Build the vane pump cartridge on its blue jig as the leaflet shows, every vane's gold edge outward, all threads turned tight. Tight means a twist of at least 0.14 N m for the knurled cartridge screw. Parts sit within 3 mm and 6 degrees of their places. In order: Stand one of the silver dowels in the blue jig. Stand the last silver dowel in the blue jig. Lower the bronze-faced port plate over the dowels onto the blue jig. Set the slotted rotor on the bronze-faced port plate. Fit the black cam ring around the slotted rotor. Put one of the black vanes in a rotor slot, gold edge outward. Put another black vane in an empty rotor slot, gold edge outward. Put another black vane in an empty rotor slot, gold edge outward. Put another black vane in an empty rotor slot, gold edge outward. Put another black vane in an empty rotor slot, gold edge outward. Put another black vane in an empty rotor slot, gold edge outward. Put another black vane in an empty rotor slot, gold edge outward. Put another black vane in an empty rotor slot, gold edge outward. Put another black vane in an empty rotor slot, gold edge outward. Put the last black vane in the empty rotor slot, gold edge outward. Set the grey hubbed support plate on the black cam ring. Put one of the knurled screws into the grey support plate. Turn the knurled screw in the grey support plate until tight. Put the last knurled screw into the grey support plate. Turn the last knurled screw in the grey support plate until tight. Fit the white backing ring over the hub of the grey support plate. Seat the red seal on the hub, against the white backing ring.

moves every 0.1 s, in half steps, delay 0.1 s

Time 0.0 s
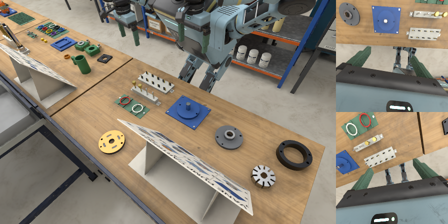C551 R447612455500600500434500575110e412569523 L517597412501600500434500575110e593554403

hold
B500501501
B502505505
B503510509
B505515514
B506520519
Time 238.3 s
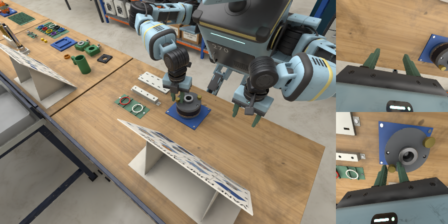C551 R501650388500600500597500475027e464585456 L561639349500600500422500563064e637594344

R500500500501394502500e497510500
R500498500501394502500
R500500500502394499500
R500502500502394499500
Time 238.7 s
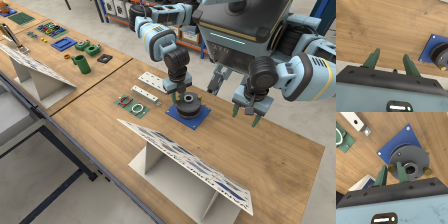C551 R501650389499600500590501543027e463588456 L561639349500600500422500563064e637594344

R499500498500394500500e497510500
R500500500500394500500
R500500500500394500500
R500502500500394500500
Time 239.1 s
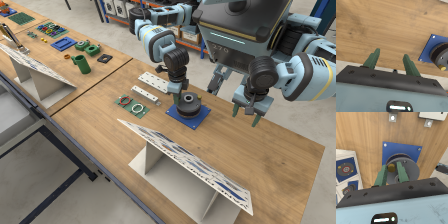C551 R501650388500600500532500595027e462591456 L561639349500600500422500563064e637593344

R500500500500394500500e500506497
R500500500501392502500
R500500500501394502500
R500500500502394499500
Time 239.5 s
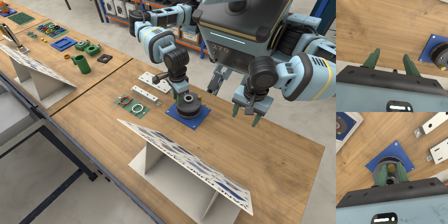C551 R501650388500600500446500584027e462593456 L561639349500600500422500563064e637593344

R500500500502394499500
R500500500500394500500e499506498
R500500500500396500500
R500500500501410502500
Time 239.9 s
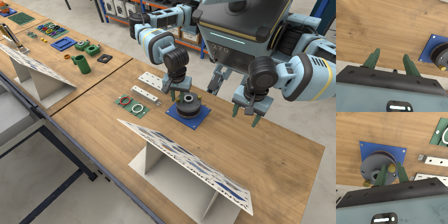C551 R501650388500600500402500520027e461596455 L561639349500600500422500563064e637593344

R500500500501432502473
R500500500500488500500
R500500500499542498500
R500500500500580500500e500488500
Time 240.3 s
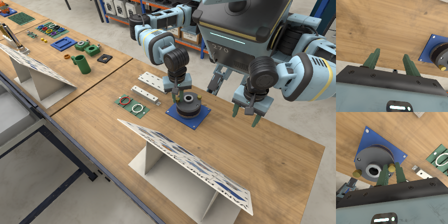C551 R501650388500600500400500492019e461597455 L561639349500600500422500563064e637594344

R500500500500598500500
R500500500498606501500
R500500500498608501500
R500500500500606500500e503488500
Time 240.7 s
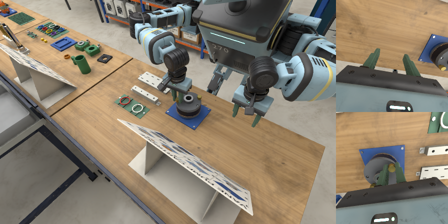C551 R501650388500600500420500560019e462595455 L561639349500600500422500563064e637593344

R500500500500606500500
R500500500498606501500
R498500501498606501500
R498500501498606501500e501482504
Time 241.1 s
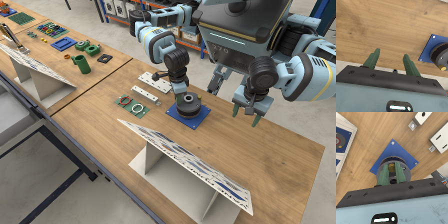C551 R501650388500600500486500599019e462593455 L561639349500600500422500563064e637594344

R498500501500608500500
R500500503498606501500
R500500503498606501500
R500500503500606500500e503484503
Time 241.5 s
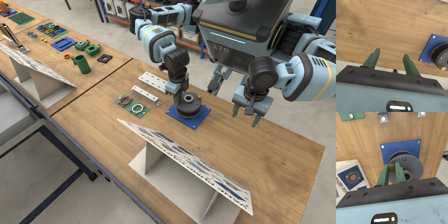C551 R501650388500600500562500579019e463590455 L561639349500600500422500563064e637593344

R500500503500606500500
R500500503498608501500
R500500503498606501500
R501500504500606500500e506482500
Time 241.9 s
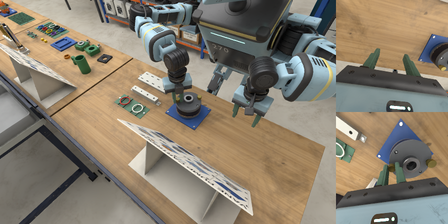C551 R501650388500600500599500511019e463587455 L561639349500600500422500563064e637593344

R501500504500606500500
R501500504500606500500
R501500504500606500500
R503500503500608500500e510478499
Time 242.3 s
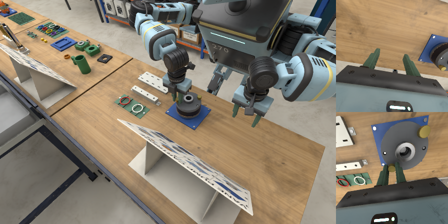C551 R501650388500600500578500437019e464584456 L561639349500600500422500563064e637593344

R503500503500606500500
R503500503500606500500
R503500503500606500500
R503500503500606500500
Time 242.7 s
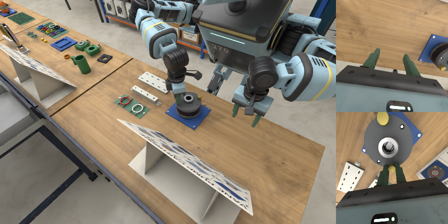C551 R501650388500600500509500400019e466580456 L561639349500600500422500563064e637594344

R503500503498602501500e514474498
R503500503498590501500
R501500502500572500500
R501500502500542500500
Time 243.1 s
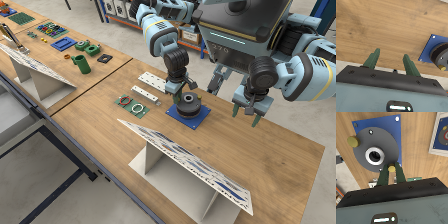C551 R501650388500600500441500419019e468575456 L561639349500600500422500563064e637593344

hold
hold
R501500502500470500510
R501500502500440500508
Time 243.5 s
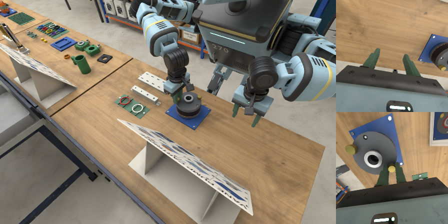C551 R501650388500600500434500425019e469574456 L561639349500600500422500563064e637593344

R501500502500416500500
R502500499500400500500
R500502500500396500500e492518499
R499500498500394500500
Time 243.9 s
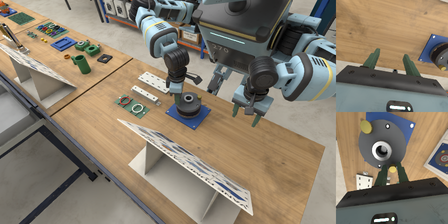C551 R501651388500600500494500400027e467578456 L561639349500600500422500563064e637593344

R500500500500394500500
R500500500500394500500
R500500500501394502500
R500500500501394502500e496514498
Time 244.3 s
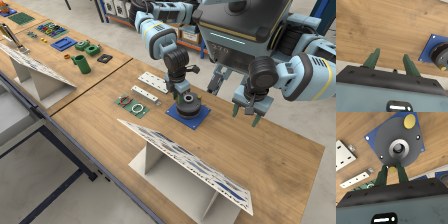C551 R501651389500600499559500419027e465582456 L561639349500600500422500563064e637594344

R500502500502394499500
R500500500502394499500
R500500500500394500500
R500500500500394500500e497508500
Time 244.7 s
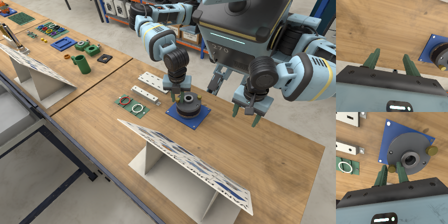C551 R501650389500600500600500495027e464586456 L561639349500600500422500563064e637594344

R500500500500394500500
R500500500500394500500
R500502500500394500500
R500500500500394500500
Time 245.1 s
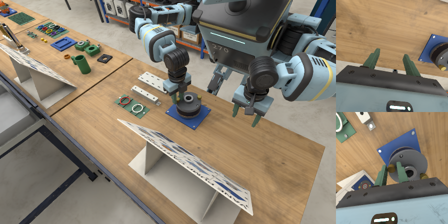C551 R501651389500600500580500561027e463589456 L561639349500600500422500563064e637593344

R500500500501394502500
R500500500501394502500e500508497
R500500500502394499500
R500500500502394499500
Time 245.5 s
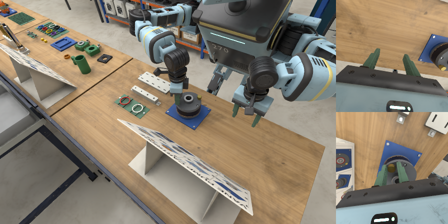C551 R501651389499600500502500600027e462592455 L561639349500600500422500563064e637594344

R500500500500396500500e500506497
R500500500500394500500
R500500500500394500500
R500502500501394502500
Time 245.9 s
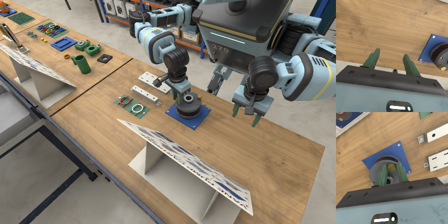C551 R501650388500600499437500578027e462594455 L561639349500600500422500563064e637593344

R500500500501394502500
R500500500500398500500e498502501
R500500500502410499500
R500500500500432500473
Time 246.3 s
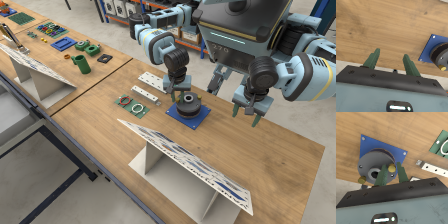C551 R501651388500600499401500511027e461596455 L561639349500600500422500563064e637593344

R500500500500488500500
R500500500500544500500
R500500500500580500500
R500500500500598500500
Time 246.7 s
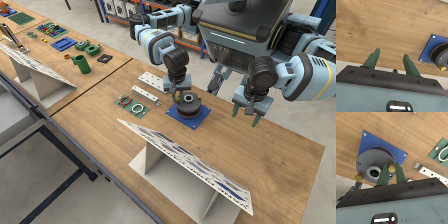C551 R501651388500600500400500506018e461597455 L561639349500600500422500563064e637593344

R500500500500606500500e500488500
R500500500500606500500
R500500500500606500500
R500500500500606500500
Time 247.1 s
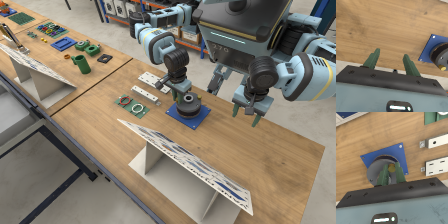C551 R501651388500600500433500574018e462595455 L561639349500600500422500563064e637593344

R500500500498608501500e501484504
R498500501498608501500
R498500501500606500500
R498500501500606500500
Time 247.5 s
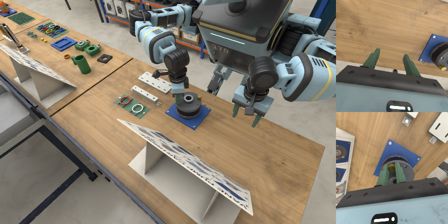C551 R501651388500600500506500600018e462592455 L562639349500600500422500563064e637594344

R500500503500606500500e501484504
R500500503498606501500
R500500503498606501500
R500500503500606500500
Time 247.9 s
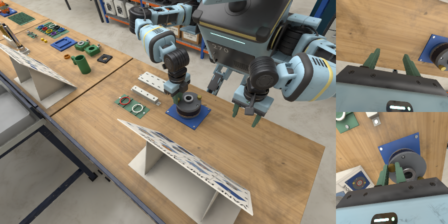C551 R501651388500600500576500565018e463590455 L561639349500600500422500563064e637593344

R500500503500606500500e504482502
R500500503500606500500
R501500504500606500500
R501500504500606500500
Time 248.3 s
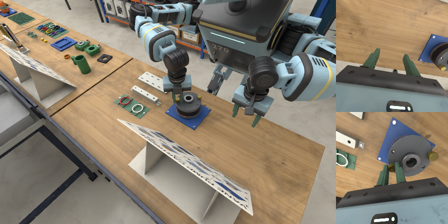C551 R501651388500600500600500492018e464587456 L561639349500600500422500563064e637593344

R501500504500606500500
R501500504500606500500e508478501
R503500503500606500500
R503500503500604500500
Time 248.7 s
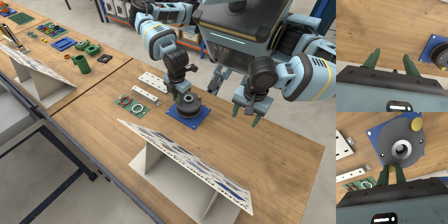C551 R501651388500600499571500429018e465583456 L561639349500600500422500563064e637594344

R503500503500606500500
R503500503500606500500
R503500503500606500500e510476502
R503500503500604500500
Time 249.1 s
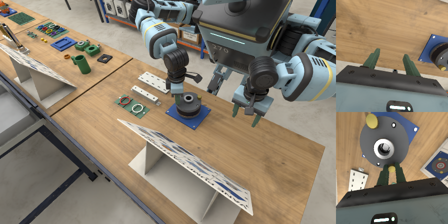C551 R501651388500600500490500401018e466580456 L561639349500600500422500563064e637594344

R503500503500590500500
R501500502500572500500
R501500502500542500500
hold
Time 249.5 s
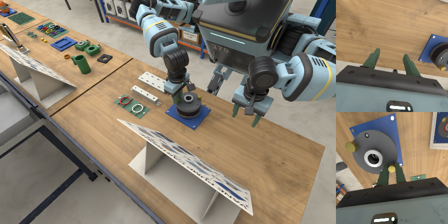C551 R501651388500600500434500425018e468575456 L561639349500600500422500563064e637594344

hold
R503500500500472500510
R503500500500440500509
R500500500500416500500
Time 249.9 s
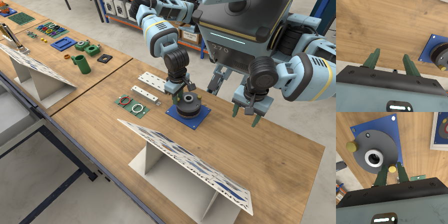C551 R501651388500600500438500421028e468576456 L561639349500600500422500563064e637594344

R498500501500402500500e490514503
R500500500500396500500
R500500500500396500500
R500502500500396500500
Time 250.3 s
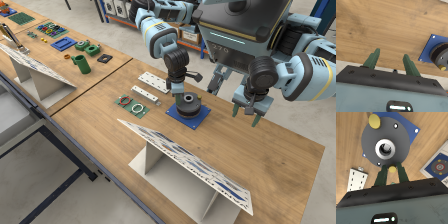C551 R501651389500600500512500401027e466579456 L561639349500600500422500563064e637593344

R500500500500396500500
R500500500501396502500
R500500500501396502500e496514498
R500500500500398500500
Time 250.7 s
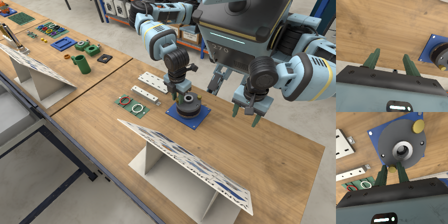C551 R501651389499600500579500438027e464584456 L561639349500600500422500563064e637593344

R500500500502396499500
R500502500502396499500
R500500500500396500500e497510500
R500500500500396500500
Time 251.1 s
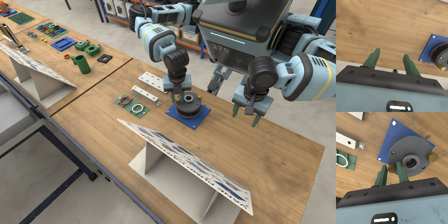C551 R501651388500600500599500511027e463588456 L561639349500600500422500563064e637593344

R500500500500396500500
R500500500500394500500
R500500500500396500500e497510500
R500500500500396500500
